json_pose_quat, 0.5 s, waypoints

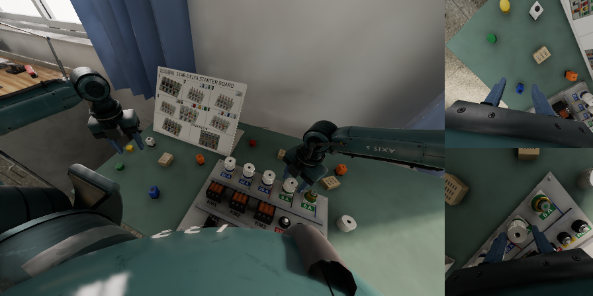R 464 -58 74, 0 0 -100, -56 -83 0, 52. L 302 448 171, 2 -1 -100, 65 -76 2, 52. Base. Head 25 47. Camera 102 34 551, 62 29 -73, 42 -91 0
{"right": {"position": [0.464, -0.058, 0.074], "rotation": [0.000, 0.956, -0.292, 0.000], "gripper": 0.052}, "left": {"position": [0.302, 0.448, 0.171], "rotation": [0.008, 0.937, 0.349, 0.006], "gripper": 0.052}, "base": [0.000, 0.000, 0.000], "head": [0.435, 0.820]}

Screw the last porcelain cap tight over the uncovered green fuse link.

{"right": {"position": [0.449, -0.123, 0.097], "rotation": [-0.001, 0.993, 0.118, 0.001], "gripper": 0.062}}
